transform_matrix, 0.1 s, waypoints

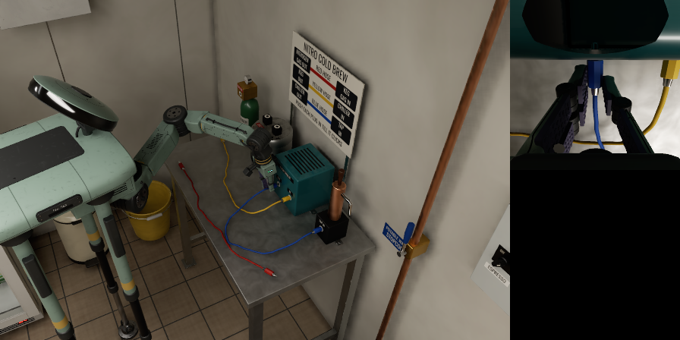R 716 -181 82, 20 -4 -98, -20 -98 0, 17. Base. Camera -150 -1153 1328, 47 58 -67, 78 -63 0
matrix: 0.961 -0.197 0.196 0.716 -0.193 -0.980 -0.037 -0.181 0.199 -0.002 -0.980 0.082; gripper: 0.017
base: 0.000 0.000 0.000

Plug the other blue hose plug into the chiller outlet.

matrix: 0.960 -0.194 0.204 0.719 -0.190 -0.981 -0.038 -0.182 0.208 -0.002 -0.978 0.082; gripper: 0.008
base: 0.000 0.001 0.000
